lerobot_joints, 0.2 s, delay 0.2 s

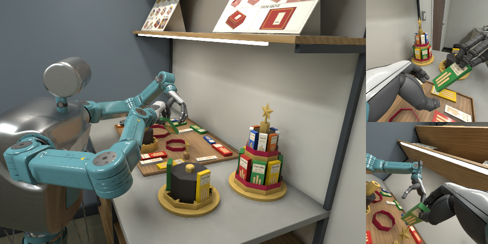R joints 113 32 -81 120 39 -32 62, 503 94 227, 34 63 -70, 33 61 72, 11, tips 15 33 125, 21 59 126, 4 59 125. L joints 89 52 -35 96 102 -89 35, 536 209 195, -30 -53 -79, -91 40 9, 59, tips 15 -10 124, 21 -84 126, 4 -84 125. Torso joints 160. Base. Camera 527 -943 568, 5 95 -32, 100 -4 3
{"right_j1.pos": 113.0, "right_j2.pos": 31.7, "right_j3.pos": -81.0, "right_j4.pos": 120.1, "right_j5.pos": 39.3, "right_j6.pos": -31.6, "right_j7.pos": 62.3, "right_grip.pos": 12, "right_thumb_x.pos": 15.2, "right_thumb_y.pos": 32.9, "right_thumb_z.pos": 124.5, "right_index_x.pos": 21.3, "right_index_y.pos": 58.7, "right_index_z.pos": 125.6, "right_middle_x.pos": 4.0, "right_middle_y.pos": 59.5, "right_middle_z.pos": 125.2, "left_j1.pos": 88.6, "left_j2.pos": 51.5, "left_j3.pos": -35.5, "left_j4.pos": 96.1, "left_j5.pos": 101.9, "left_j6.pos": -88.6, "left_j7.pos": 34.5, "left_grip.pos": 61, "left_thumb_x.pos": 14.8, "left_thumb_y.pos": -10.0, "left_thumb_z.pos": 124.3, "left_index_x.pos": 20.7, "left_index_y.pos": -83.8, "left_index_z.pos": 125.6, "left_middle_x.pos": 3.7, "left_middle_y.pos": -83.7, "left_middle_z.pos": 125.5, "t1.pos": 159.9, "forward.pos": 0.0, "left.pos": 0.0, "turn_left.pos": 0.0}

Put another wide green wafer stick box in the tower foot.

{"right_j1.pos": 134.2, "right_j2.pos": 32.0, "right_j3.pos": -96.3, "right_j4.pos": 106.9, "right_j5.pos": 90.6, "right_j6.pos": -22.1, "right_j7.pos": 23.9, "right_grip.pos": 0, "right_thumb_x.pos": 16.0, "right_thumb_y.pos": 43.5, "right_thumb_z.pos": 121.2, "right_index_x.pos": 20.8, "right_index_y.pos": 51.7, "right_index_z.pos": 123.4, "right_middle_x.pos": 4.3, "right_middle_y.pos": 55.9, "right_middle_z.pos": 124.1, "left_j1.pos": 92.6, "left_j2.pos": 56.1, "left_j3.pos": -38.9, "left_j4.pos": 97.2, "left_j5.pos": 94.8, "left_j6.pos": -95.0, "left_j7.pos": 44.5, "left_grip.pos": 64, "left_thumb_x.pos": 14.9, "left_thumb_y.pos": -8.4, "left_thumb_z.pos": 124.3, "left_index_x.pos": 20.7, "left_index_y.pos": -84.8, "left_index_z.pos": 125.5, "left_middle_x.pos": 3.7, "left_middle_y.pos": -84.9, "left_middle_z.pos": 125.5, "t1.pos": 159.2, "forward.pos": 0.0, "left.pos": 0.0, "turn_left.pos": 0.0}
